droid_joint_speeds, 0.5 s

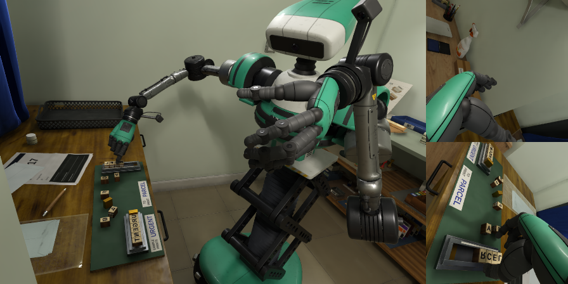R joints 51 86 -63 100 104 -33 -55, 496 -405 828, 22 -15 -96, 64 76 3, 34, tips 15 13 125, 15 80 126, 7 44 73, -10 40 64, -22 39 56. L joints 57 31 -3 122 30 -96 110, 569 236 1246, 72 -64 -26, -59 -77 25, 96, tips 15 12 123, 21 -106 124, 4 -106 125, -13 -107 122, -28 -104 102. Torso joints 235. Base. Camera 825 443 1364, -62 -65 -45, -76 64 12

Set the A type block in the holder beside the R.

[-0.08, 0.11, -0.04, 0.38, -1.79, 0.22, 2.61, 0.66, 0.000, 0.000, 0.000, 0.000, 0.000, 0.000, 0.000, 0.000, 0.000, 0.000, 0.001, 0.002, 0.002, 0.000, 0.004, 0.00, 0.00, 0.00, 0.00, 0.00, 0.00, 0.00, 0.00, 0.000, 0.000, 0.000, 0.000, 0.000, 0.000, 0.000, 0.000, 0.000, 0.000, 0.000, 0.000, 0.000, 0.000, 0.000, 0.000, 0.000, 0.000, 0.000]
